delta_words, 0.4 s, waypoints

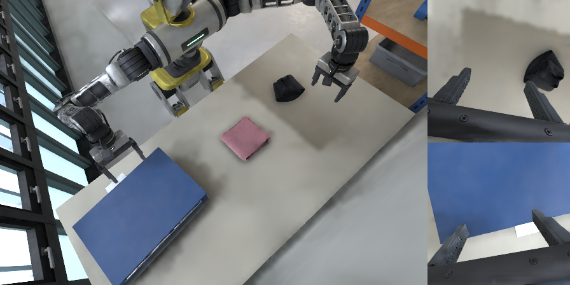R -360 723 260, 22 91 -36, -71 -10 -70, 102. L 307 702 506, -1 100 0, -64 -1 77, 85. Base. Camera 883, -10 90 42, 99 11 0

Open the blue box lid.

R left 103 up 11 near 6 tipaway 1 ccw 2 tipright 7 open 3 L right 0 B500500500
